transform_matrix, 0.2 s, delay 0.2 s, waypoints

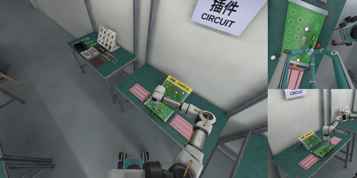R 586 -212 843, -3 2 -100, -54 84 3, 6, tips 0 -14 199, 4 6 196, -5 4 197. Base. Camera 76 -9 1882, 58 1 -81, 0 -100 0
matrix: -0.841 -0.540 -0.025 0.586 -0.541 0.841 0.021 -0.212 0.010 0.031 -0.999 0.843; gripper: 0.006; thumb: 0.000 -0.014 0.199; index: 0.004 0.006 0.196; middle: -0.005 0.004 0.197
base: 0.000 0.000 0.000

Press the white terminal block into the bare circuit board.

matrix: -0.708 -0.706 -0.019 0.628 -0.706 0.708 0.019 -0.176 0.000 0.027 -1.000 0.824; gripper: 0.005; thumb: 0.001 0.007 0.192; index: -0.002 -0.010 0.190; middle: -0.005 -0.009 0.195
